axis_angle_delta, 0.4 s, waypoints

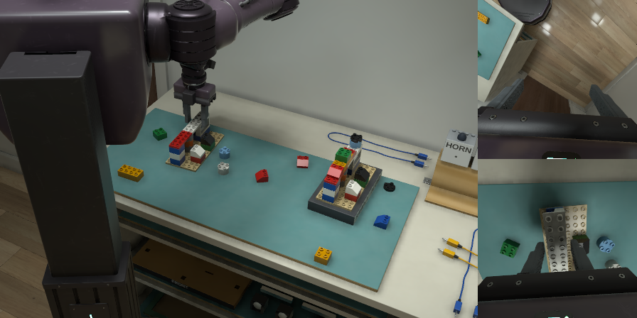R 460 -216 87, 0 0 -100, -45 -90 0, 43. L 434 353 455, 0 0 -100, 0 100 0, 110. Base. Camera -922 -262 991, 80 -5 -60, -5 -100 1

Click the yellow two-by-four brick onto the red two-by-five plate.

right position: -0.1 0.1 1.5; rotation: 0.47 0.44 0.76 0.3
left position: -0.2 0.0 0.1; rotation: -0.85 -0.53 0.02 0.1
base: 0.0 0.0 0.0
